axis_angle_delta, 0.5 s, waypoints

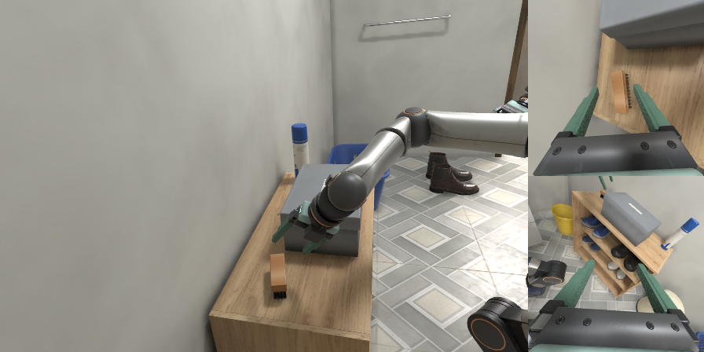R 377 -30 183, 22 84 -50, 96 -9 28, 80. L 375 647 114, 62 18 -76, -43 -74 -52, 65. Camera -194 968 586, 82 -39 -42, -47 -87 -11

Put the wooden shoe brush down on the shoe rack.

left position: -0.2 -0.2 3.7; rotation: -0.85 0.52 0.01 13.5
